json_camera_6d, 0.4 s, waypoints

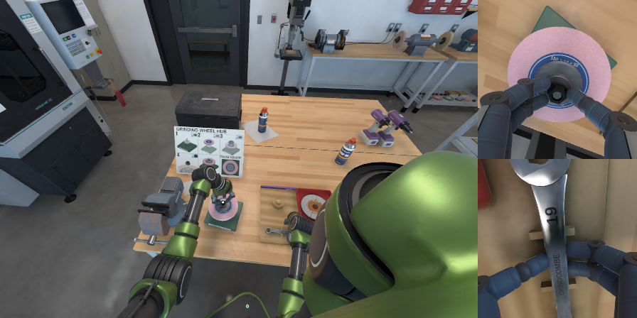R 253 370 895, 0 71 70, -9 70 -71, 16, tips 0 -17 129, 12 16 130, -12 16 130. L -78 209 883, -5 69 72, 96 -16 21, 20, tips 0 20 145, 12 -17 146, -12 -17 146. Base. Camera 1836, 0 -68 -74
{"right": {"position": [0.253, 0.370, 0.895], "rotation": [0.996, 0.064, -0.070, -0.095, 0.701, -0.707], "gripper": 0.016, "thumb": [0.000, -0.017, 0.129], "index": [0.012, 0.016, 0.130], "middle": [-0.012, 0.016, 0.130]}, "left": {"position": [-0.078, 0.209, 0.883], "rotation": [-0.260, -0.708, 0.657, 0.964, -0.155, 0.214], "gripper": 0.020, "thumb": [0.000, 0.020, 0.145], "index": [0.012, -0.017, 0.146], "middle": [-0.012, -0.017, 0.146]}, "base": [0.000, 0.000, 0.000]}

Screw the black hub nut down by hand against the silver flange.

{"right": {"position": [0.253, 0.369, 0.895], "rotation": [0.995, 0.063, -0.070, -0.095, 0.701, -0.707], "gripper": 0.001, "thumb": [0.000, -0.012, 0.126], "index": [0.012, 0.012, 0.129], "middle": [-0.012, 0.013, 0.128]}, "left": {"position": [-0.078, 0.209, 0.883], "rotation": [-0.913, -0.300, 0.277, 0.408, -0.643, 0.648], "gripper": 0.013, "thumb": [0.000, 0.018, 0.145], "index": [0.012, -0.014, 0.146], "middle": [-0.012, -0.015, 0.146]}, "base": [0.000, 0.000, 0.000]}
